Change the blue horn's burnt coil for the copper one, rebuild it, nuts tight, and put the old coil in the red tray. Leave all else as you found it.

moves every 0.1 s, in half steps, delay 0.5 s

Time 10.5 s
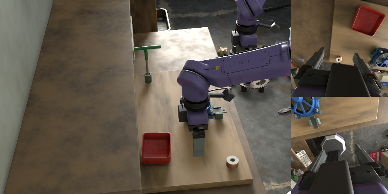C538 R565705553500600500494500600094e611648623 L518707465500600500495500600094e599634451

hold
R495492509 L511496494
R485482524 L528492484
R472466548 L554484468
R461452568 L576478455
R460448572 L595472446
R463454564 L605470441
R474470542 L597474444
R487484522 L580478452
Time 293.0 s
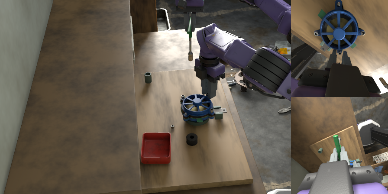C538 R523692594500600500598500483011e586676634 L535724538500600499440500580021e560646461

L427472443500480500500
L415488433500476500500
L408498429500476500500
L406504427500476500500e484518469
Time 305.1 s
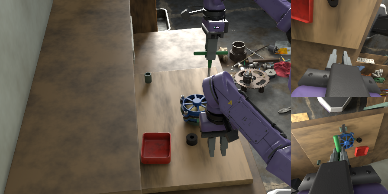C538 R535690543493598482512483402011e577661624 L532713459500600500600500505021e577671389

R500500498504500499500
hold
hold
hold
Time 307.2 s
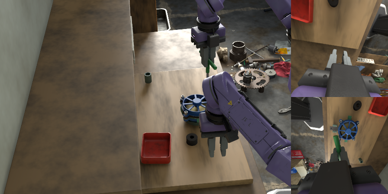C538 R533692537500600500403500476011e579639607 L532713459500600500600500505021e577671389

R500498500500634502500e514488489
R498498500500634500500e505496497
R498498500500634500500e497504505
R498498500500634502500e495506507
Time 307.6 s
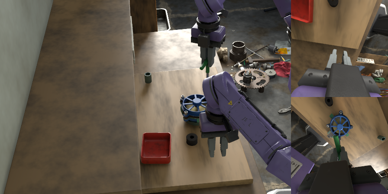C538 R533692537501600500416500554011e586631602 L532713459500600500600500505021e577671389

R500498500500634502500e497504507
R500498502500634502500e501502504
R498498502500634502500e511490492
R498498500500626502500
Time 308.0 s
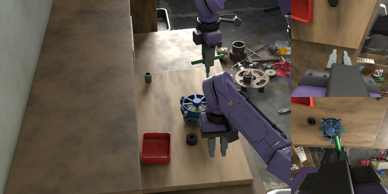C538 R533692537501600500481500598011e589627599 L532713459500600500600500505021e577671389

R500498500502590502500
R500498500502546502500
hold
hold
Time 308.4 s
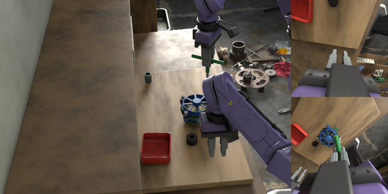C538 R533692537501600500558500581011e588628600 L532713459500600500600500505021e577671389

hold
R500500502500500500513
hold
hold
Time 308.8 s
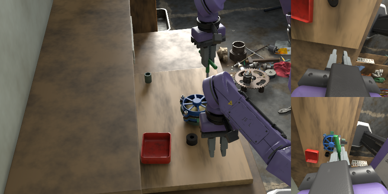C538 R533692537500600500594500535011e592624596 L532713459500600500600500505021e577671389

hold
R500484500e500502502
R500454500e508498500
R500444500500474500500e502502508
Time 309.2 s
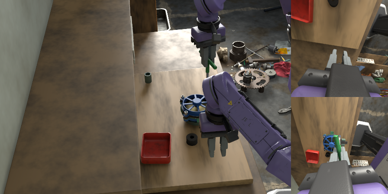C538 R533692537500600499594500534024e592624596 L532713459500600500600500505021e577671389

R502460500500430500500e484516522
R502486500500388500500e464534536
R498498500500368500500e455544542 L498500500
R498500500500364500500
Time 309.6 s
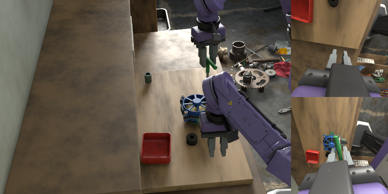C538 R533691537500600500594500534024e592624596 L532713459500600500600500505021e577671389

R500500500500362500500e454546534
R502500500500362500500
R500500500500362500500e454550527
R500500502500362500500
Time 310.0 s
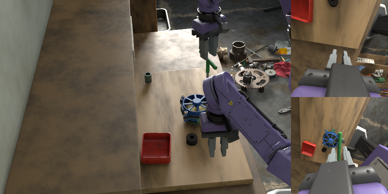C538 R534684537500600500578500563024e590627599 L532713459500600500600500505021e577671389

R498500500500362500500e459550518
R500500500500362500500
R500500500500364500500e461550510
R500500500500364500500
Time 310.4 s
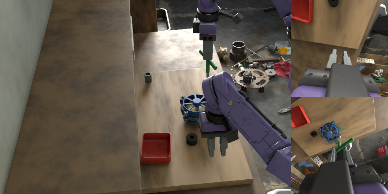C538 R533684537500600500505500600024e582635605 L532713459500600500600500505021e577671389

R500502500500362500500e462550505
R500500500500362500500
R502500500500362500500e465550501
R502500500500362500500
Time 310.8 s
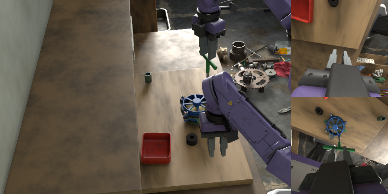C538 R533684537500600500429500571024e575643608 L532713459500600500600500505021e577671389

R500502500500362500500e466554494
R500500500500362500500
R500500500500362500500e485526499
R500500500500362500500e496506499
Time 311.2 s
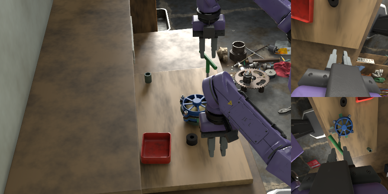C538 R533684537500600500400500495024e569651610 L532713459500600500600500505021e577671389

R500500500500362500500e500498500
R500500500500364500500e498504500
R500500500500362500500e500500500
R500500500500362500500e500502502
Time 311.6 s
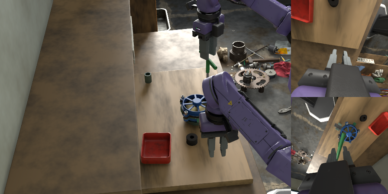C538 R533684538500600500437500422024e563660609 L532713459500600500600500505021e577672389

R500500500500362500500e500502502
R502500500498362500500e498504500
R500500500498362500500e500502502
R500500500498362500500
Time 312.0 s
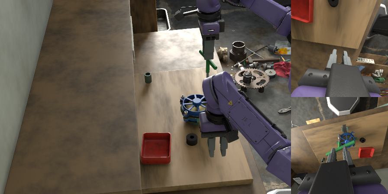C538 R533684537500600500515500401024e563661609 L532713459500600500600500505021e577671389

R500500500500362500500
R502516500500386500500
R500544500500430500500
R500554500
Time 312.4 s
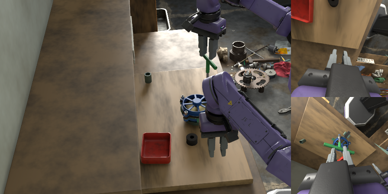C538 R533684537500600500583500445024e562662609 L532713459500600500600500505021e577671389

R500540502
hold
hold
hold
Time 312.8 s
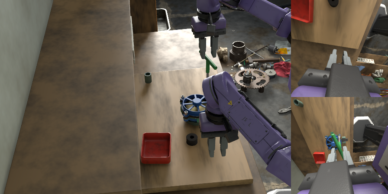C538 R533684537500600500597500523024e560666608 L532713459500600500600500505021e577671389

hold
R500500500500500500476
hold
hold
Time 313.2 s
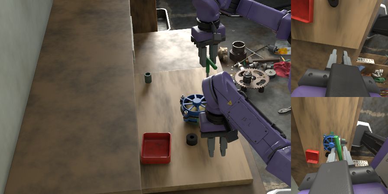C538 R533692538500600499594500535024e559672609 L532713459500600500600500505021e577671389

hold
R500500500500526500500
R500500500500570500500
R500500500500612500500
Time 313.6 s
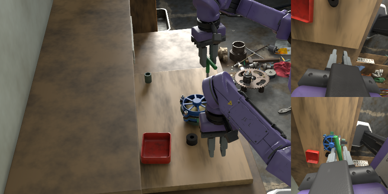C538 R533692538500600500594500534015e559672609 L532713459500600500600500505021e577671389

R500500500500632500500e522454510
R500500500502638500500
R500500500502638498500
R500500500502638498500e527448503
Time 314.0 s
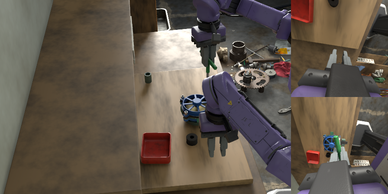C538 R533692538500600500596500527011e559672609 L532713459500600500600500505021e577671389

R500500500502638500500
R500500500502638500500
R500500500502638500500e530450496
R500500502500638500500
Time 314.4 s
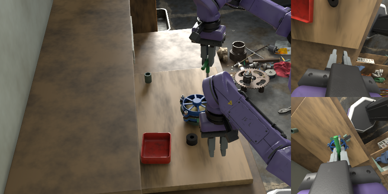C538 R533692537499600499588500452011e563665611 L532713459500600500600500505021e577671389

R500500502500636500500
R500500502500638500500e531452490
R500500500502638498500
R500500500502638498500
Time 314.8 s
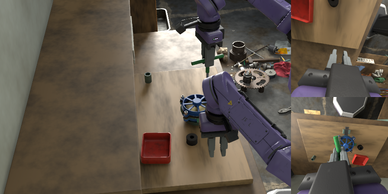C538 R533692537499600500523500403011e568655612 L532713459500600500600500505021e577671389

R500500500502638498500e535450479
R500500500502638500500
R500500500502638500500
R500500500500638500500e539452470
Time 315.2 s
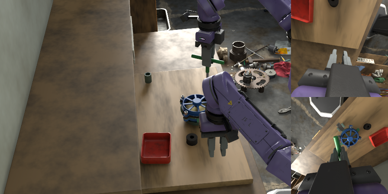C538 R533692537499600500443499418011e574647611 L532713459500600500600500505021e577671389

R500500500500638500500
R500500500500638500500e540458466
R500500500500638500500e529468472
R500500500500638500500e515484485
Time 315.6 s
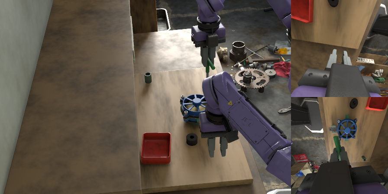C538 R533692537500600500401500488011e579638607 L532713459500600500600500505021e577671389

R500500500500636500500e505494495
R500500500500636500500e502498500
R500500500500638500500e502500500
R500500500500638500500e502500500
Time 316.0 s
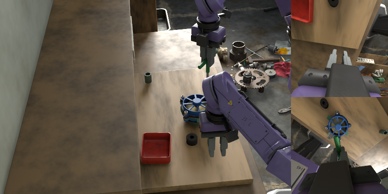C538 R533692537500600500425500566011e587630602 L532713459500600500600500505021e577671389

R500500500500638500500e502498500
R500500500500638500500e504496499
R500500500500638500500e517484484
R500500500500614500500
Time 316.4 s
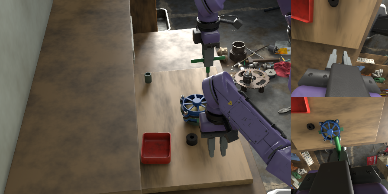C538 R533692537500600500497500600011e589628599 L532713459500600500600500505021e577671389

R500500500500570500500
hold
hold
hold
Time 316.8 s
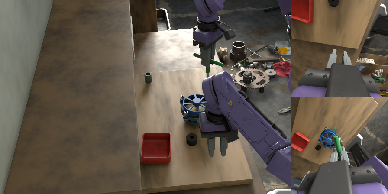C538 R533692537500600500573500569011e589627599 L532713459500600500600500505021e577671389

R500500500500500500513
hold
hold
hold
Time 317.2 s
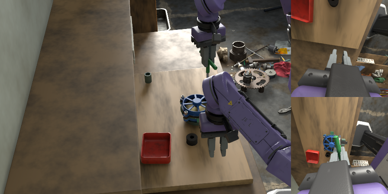C538 R533692537500600500594500534011e593624595 L532713459500600500600500505021e577671389

R500494500
R500470500
R499448496500492500500e506496499
R499452496500452500500e487512517
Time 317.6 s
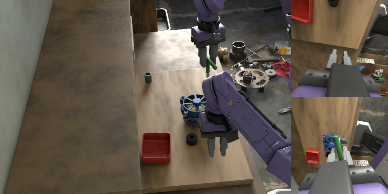C538 R533692537500600499594500534024e593624595 L532713459500600500600500505021e577671389

R502472498500408500500e456540543
R500494500500374500500e442554554
R498500502500364500500
R498502502500362500500e452550536
R502500500500362500500
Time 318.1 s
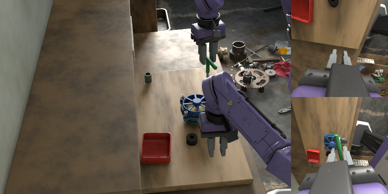C538 R533688537500600499594500535024e594624595 L532713459500600500600500505021e577671389

R500500500500362500500
R500500500500364500500
R500500500500364500500e462544516
R500500500500362500500
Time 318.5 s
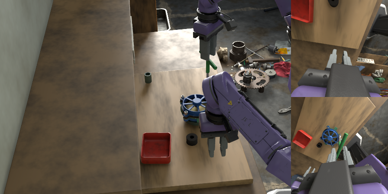C538 R533684537500600500555500584024e586631602 L532713459500600500600500505021e577671389

R500500500500362500500e460550512
R500500500500362500500
R500500500500362500500e462550505
R500500500500362500500
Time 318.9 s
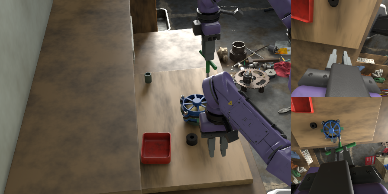C538 R533684537500600500474500597024e579638607 L532713459500600500600500505021e577671389

R500502500500362500500e465552501
R500500500500362500500
R502500500500362500500e467552496
R500500500500362500500
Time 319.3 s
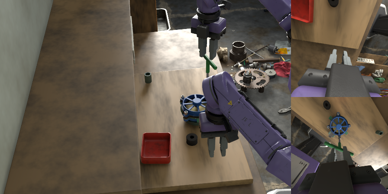C538 R533684537500600500411500546024e572647609 L532713459500600500600500505021e577671389

R500502500500364500500e481530496
R500502500500364500500e493512497
R500500500500364500500e500502500
R502498500500362500500e500502502
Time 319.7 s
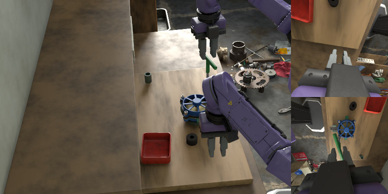C538 R533684537500600500407500464024e566655609 L532713459500600500600500505021e577672389

R500498500500362500500e500500500
R500500500500362500500e500500502
R500500500500362500500e500500500
R500500500498362500500e498504500
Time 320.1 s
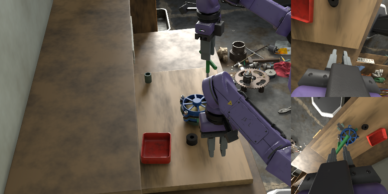C538 R533684537500600500464500407024e563661609 L532713459500600500600500505021e577671389

R500500500498360500500e500504502
R500500500498360500500e498504500
R500500500500362500500
R502504500500370500500
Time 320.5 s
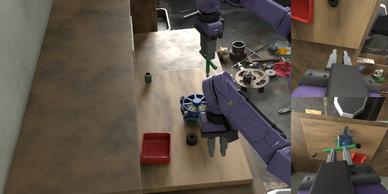C538 R533684537500600500545500410024e562661609 L532713459500600500600500505021e577671389

R502530500500408500500
R500552500
R498550500
R500528500
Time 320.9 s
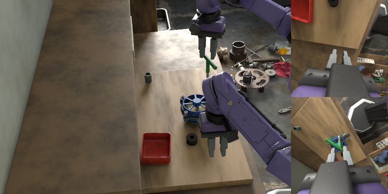C538 R533684537500600500596500474024e562662609 L532713459500600500600500505021e577671389

R502506500500500500500
R502500500
hold
R500500500500500500476
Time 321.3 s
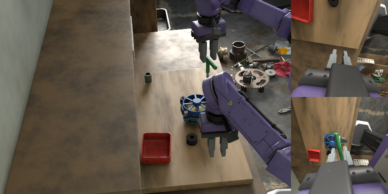C538 R533687537500600500595500532024e559669608 L532713459500600500600500505021e577671389

hold
hold
hold
R500500500500508500500
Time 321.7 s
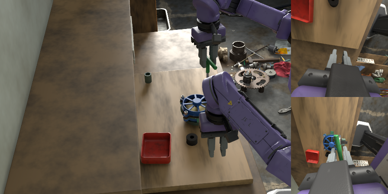C538 R533692537500600500594500534024e559672609 L532713459500600500600500505021e577671389

R500500500500546500500
R500500500500592500500
R500500500500626500500e522456510
R500500500500636500500
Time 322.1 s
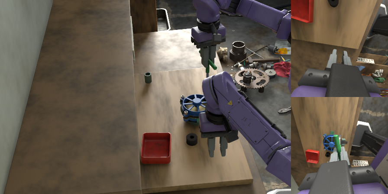C538 R533692537500600500594500534011e559672609 L532713459500600500600500505021e577671389

R500500500500638498500
R500500500500638498500e525450505
R500500500500638498500
R500500500502638498500
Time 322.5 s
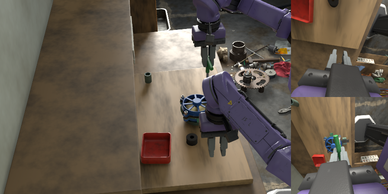C538 R533692537500600499600500502011e560669610 L532713459500600500600500505021e577671389

R502500500502638498500e530450496
R502500500502638498500
R502500500500636498500
R502500500500638498500e531452490
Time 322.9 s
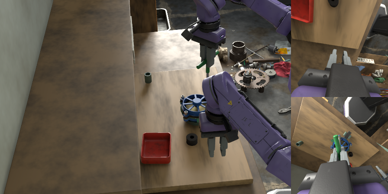C538 R533692537499600499568500427011e565660611 L532713459500600500600500505021e577671389

R502500500500638498500
R502500498500638498500
R502500498500638498500e533452481
R502500498500638498500
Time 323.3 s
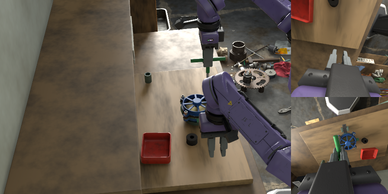C538 R533692537499600500491500400011e570652611 L532713459500600500600500505021e577672389

R502500498498638500500
R502500498498636500500e540454474
R499500496498636500500
R499500496498638500500e540458466
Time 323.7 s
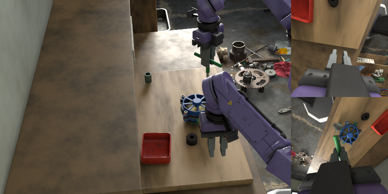C538 R533692537499600501420500440011e576643609 L532713459500600500600500505021e577671389

R497500496498638500500e535464469
R498500498498638502500e523478481
R498500498498638502500e511490494
R498500498498638502500e504498501
